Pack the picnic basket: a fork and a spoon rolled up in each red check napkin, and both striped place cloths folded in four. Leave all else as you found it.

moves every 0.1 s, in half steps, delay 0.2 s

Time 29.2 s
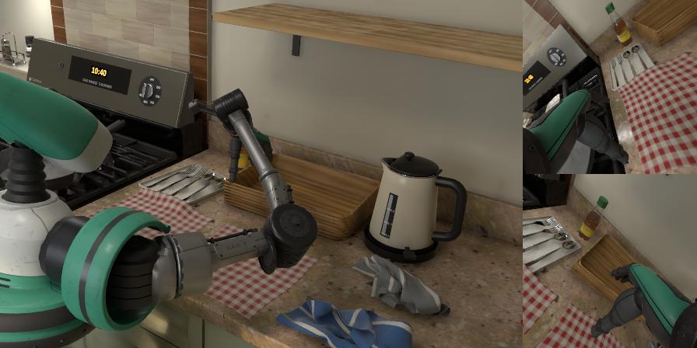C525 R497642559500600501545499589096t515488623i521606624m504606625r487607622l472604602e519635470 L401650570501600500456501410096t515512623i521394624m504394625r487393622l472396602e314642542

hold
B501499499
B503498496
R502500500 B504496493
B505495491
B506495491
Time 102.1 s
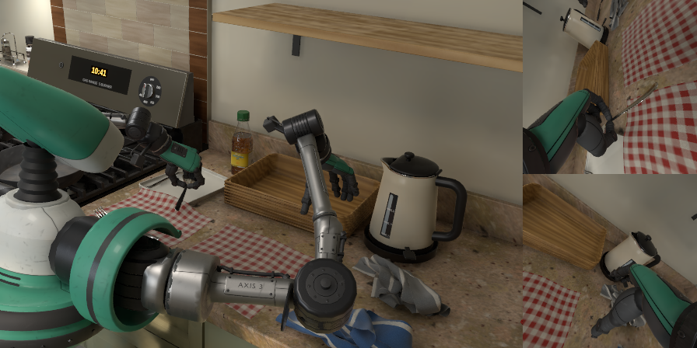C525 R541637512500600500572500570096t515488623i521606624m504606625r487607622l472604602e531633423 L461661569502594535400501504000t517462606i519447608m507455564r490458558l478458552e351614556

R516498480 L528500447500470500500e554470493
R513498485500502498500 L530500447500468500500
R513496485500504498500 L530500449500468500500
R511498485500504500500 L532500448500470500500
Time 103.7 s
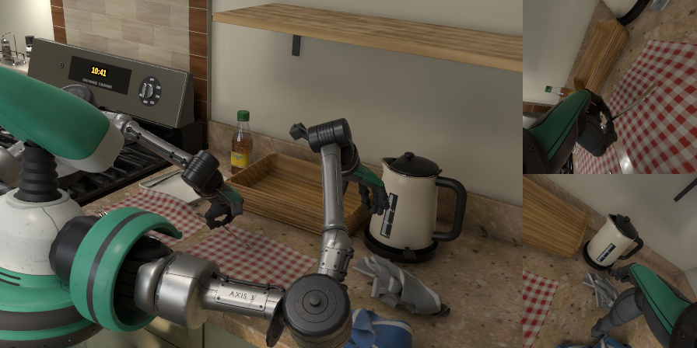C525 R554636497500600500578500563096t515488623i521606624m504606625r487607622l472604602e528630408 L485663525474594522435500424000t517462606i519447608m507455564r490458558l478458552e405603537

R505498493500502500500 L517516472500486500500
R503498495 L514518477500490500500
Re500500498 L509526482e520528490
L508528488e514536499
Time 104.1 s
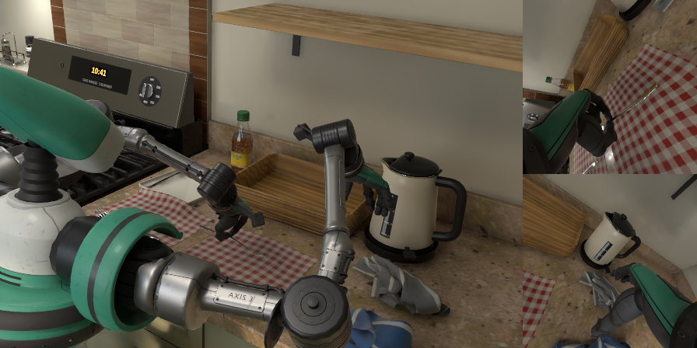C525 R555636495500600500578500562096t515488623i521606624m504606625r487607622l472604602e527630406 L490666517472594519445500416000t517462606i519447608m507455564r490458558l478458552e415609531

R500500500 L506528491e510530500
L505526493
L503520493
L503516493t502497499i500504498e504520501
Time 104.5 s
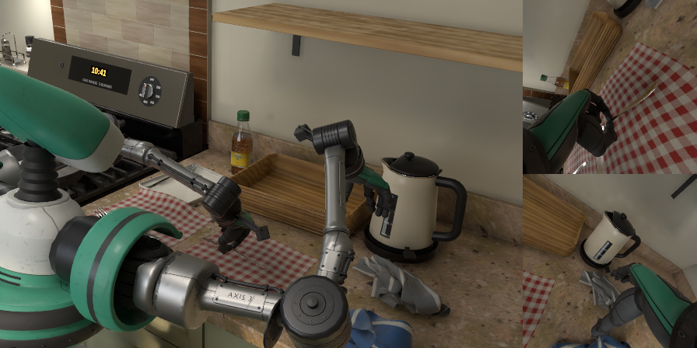C525 R555636495500600500578500562096t515488623i521606624m504606625r487607622l472604602e527630406 L491672514471594518446500416000t517462606i519447608m507455564r490458558l478458552e418615529

L501510496e505524503
L500506498e503520504
hold
hold
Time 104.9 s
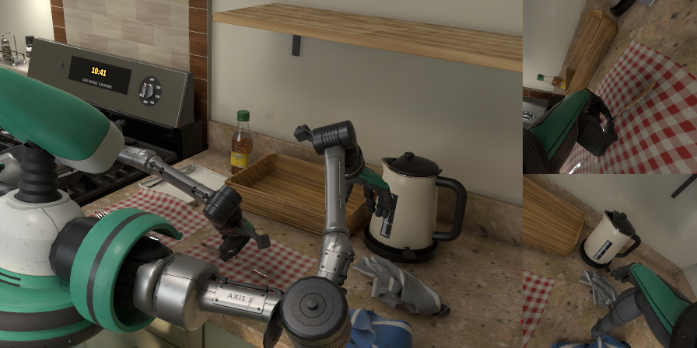C525 R555636495500600500578500562096t515488623i521606624m504606625r487607622l472604602e527630406 L492675513471594518446500416000t518463606i519447608m507455564r490458558l478458552e420619529

hold
hold
L500502500
R500498500 L500504500
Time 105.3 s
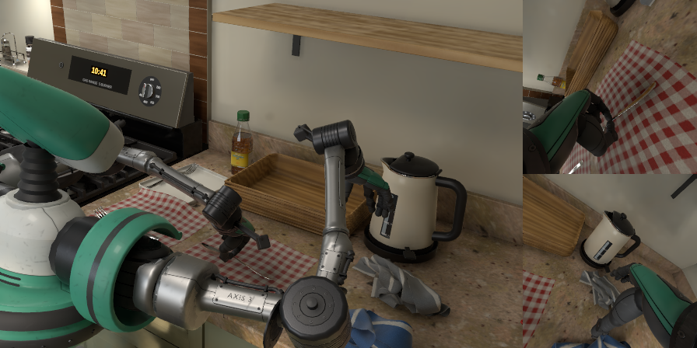C525 R555636495500600500578500562096t515488623i521606624m504606625r487607622l472604602e527630406 L492675513471594518446500416000t519463606i519447608m507455564r490458558l478458552e420620529

L500506500
L500508500
L500512500
L500512500
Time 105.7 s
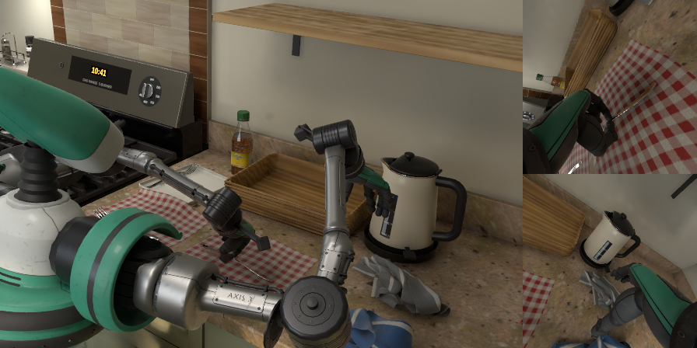C525 R555636495500600500578500562096t515488623i521606624m504606625r487607622l472604602e527630406 L492676513471594518446500416000t519463606i519447608m507455564r490458558l478458552e420621529

L500508500
L500504498
hold
hold
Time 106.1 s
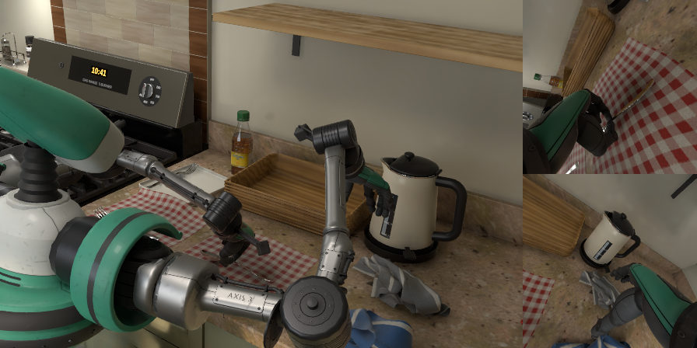C525 R555636495500600500578500562096t515488623i521606624m504606625r487607622l472604602e527630406 L492679513471594518446500416000t519463606i519447608m507455564r490458558l478458552e420622529

hold
Lt500498499i500502499
Lt501500500i500501500
Lt500501500i500499500
Lt500502500i500498500
L500500500t500503500i500497500
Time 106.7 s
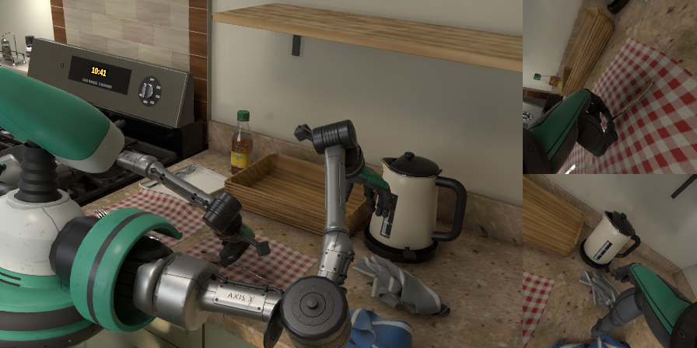C525 R555636495500600500578500562096t515488623i521606624m504606625r487607622l472604602e527630406 L492679513471594518446500416000t518463606i519447608m507455564r490458558l478458552e420622529

Lt500503500i500497500
Lt499508501i498490499m500501504r500500503l500501501
Lt498509501i498488500m500500506r500500504l501503503
Lt499506501m500500506r500501503l500501503
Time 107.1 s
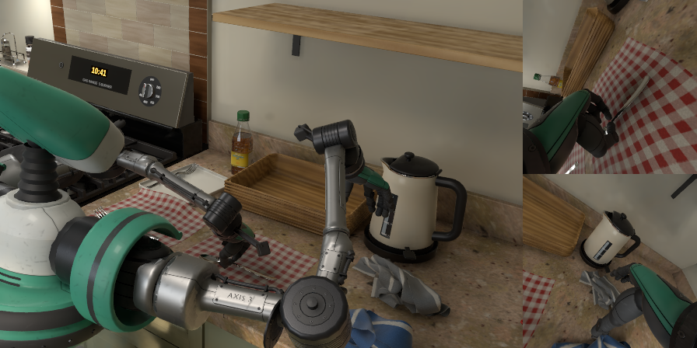C525 R555636495500600500578500562096t515488623i521606624m504606625r487607622l472604602e527630406 L492679513471594518446500416001t519466606i519444608m507455564r490458558l478458552e420622529

Lt499502499m499500506r500500502l500501502
Lr500500502l500500502
hold
Lm500500501r500500502l501500502
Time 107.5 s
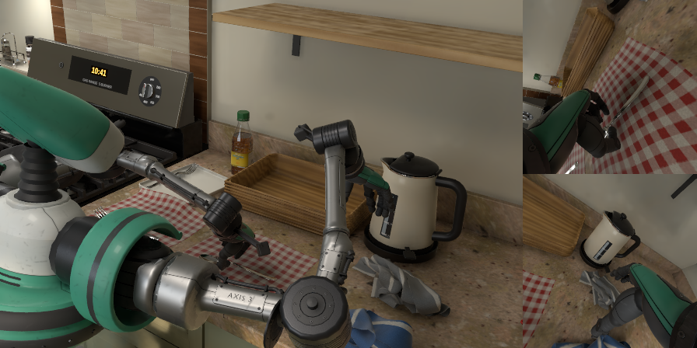C525 R555636495500600500578500562096t515488623i521606624m504606625r487607622l472604602e527630406 L492679513471594518446500416014t517473607i517433608m506456571r490459561l478460555e420622529

Lr500500502
Ll500500502
Lr500501502l500500502
hold
L498496500
L498492502
L499482504
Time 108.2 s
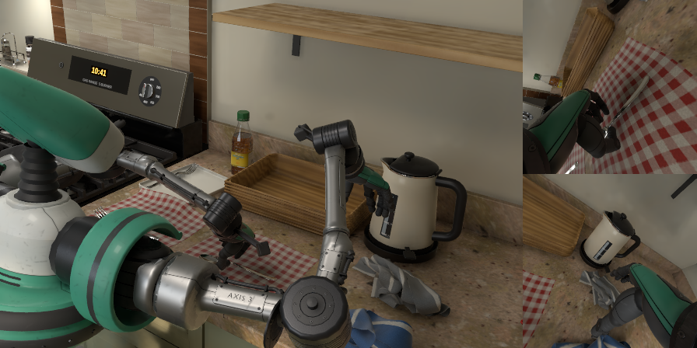C525 R555636495500600500578500562096t515488623i521606624m504606625r487607622l472604602e527630406 L492679513471594518446500416014t517473606i517432608m506456574r490459566l479461559e420622529

L499472506
L500462508
L500456510
L493456518500504500500
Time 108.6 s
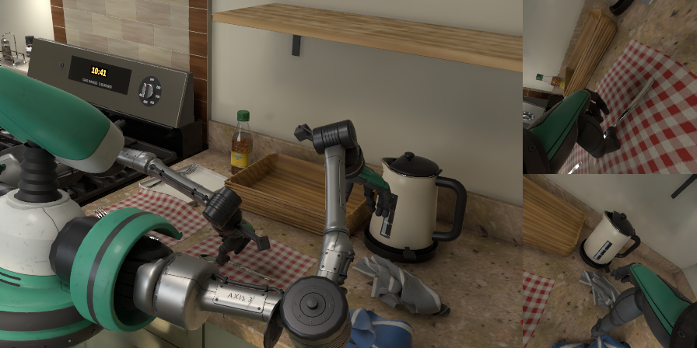C525 R555636495500600500578500562096t515488623i521606624m504606625r487607622l472604602e527630406 L492675514471594518446500416014t517473606i517432608m506456574r490460566l479461559e419621530

L486462529500510500500
L475472546502518500500i500501500
L465482560502524500500e440482553
L457488570500530500500t500499500i500502499e425486560
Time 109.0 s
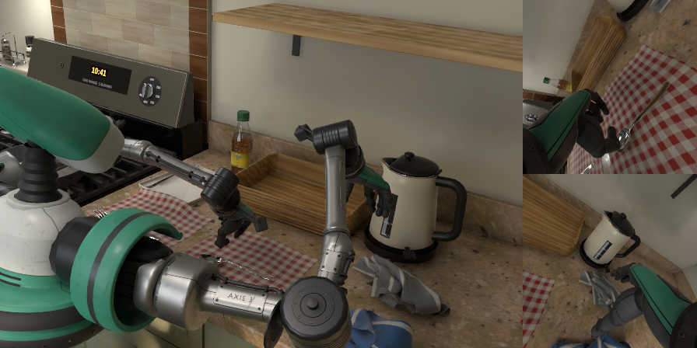C525 R555636495500600500578500562096t515488623i521606624m504606625r487607622l472604602e527630406 L490667518472594519443500418014t517473606i517432608m506456574r490460566l479461559e416617533

L454492575500534502500i500501500e412490561
L453494577500534502500i500502499
L453494579502534500500t501497500i501504499m500500498r500500498l500500498
L453494579502534500500t500499500i500501499m500500501r499500500l500500501
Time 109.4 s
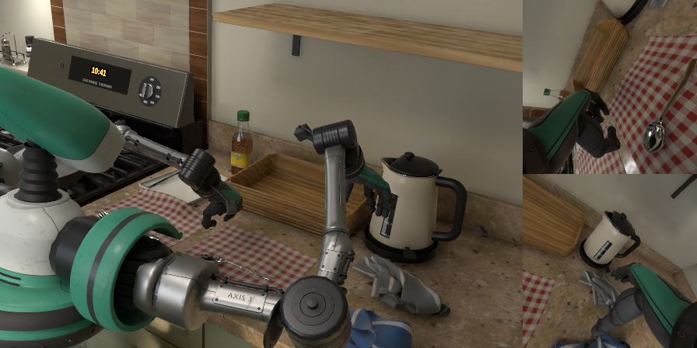C525 R555636495500600500578500562096t515488623i521606624m504606625r487607622l472604602e527630406 L483664532476594526427501432013t517473606i517433608m506456574r490460566l479461559e401614545

L453494577500536502500i500500501m500500501l500500501
L453494577500536502500i500499501r500500501
L453494577500534500500e402514518
L453494579502534500500t500499501i500501500e408516511
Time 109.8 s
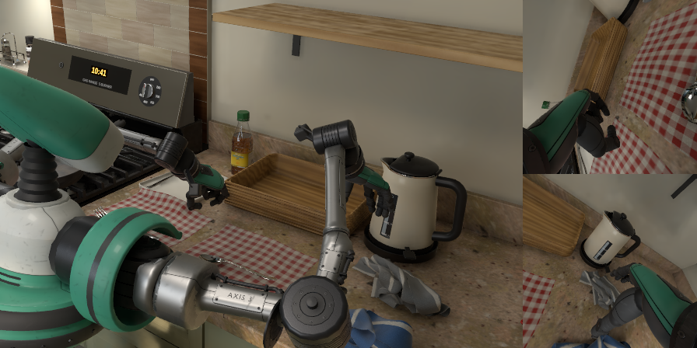C525 R555636495500600500578500562096t515488623i521606624m504606625r487607622l472604602e527630406 L473662550483593532412500453010t517471606i518435607m506457574r490460565l478461559e380616555

L455496577502534500500e417518505
L457500576500534500500t500499500i500502499e427522501
L462500575500534500500i500501500e434520497
L466506572502536500500e450520496
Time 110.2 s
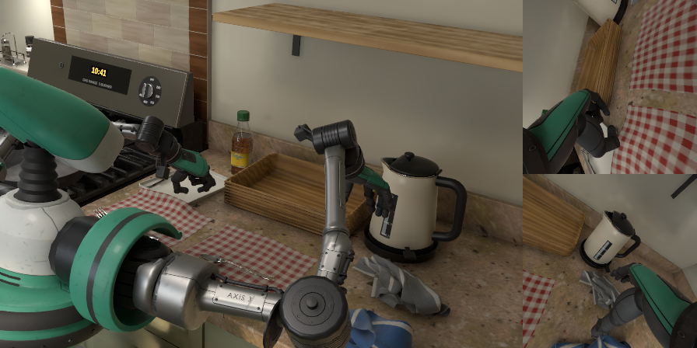C525 R555636495500600500578500562096t515488623i521606624m504606625r487607622l472604602e527630406 L464661567492593536403500477010t517471607i518435608m506456574r490460566l478461560e360620558

L469510570502536500500
L469512570502534500500t500499500i500501500
L470512572502534500500
L472512571502536502500i500502499
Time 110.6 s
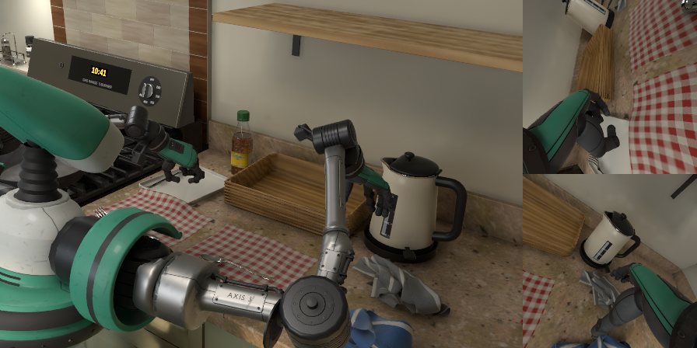C525 R555636495500600500578500562096t515488623i521606624m504606625r487607622l472604602e527630406 L457662582501593538400500503009t517470606i518436608m506456574r490460566l478461560e349624558

L471512569502536502500i500501500
L473512569502536500500i500502500
L471512569502536500500i500501500
L472512571504536501500t500499500
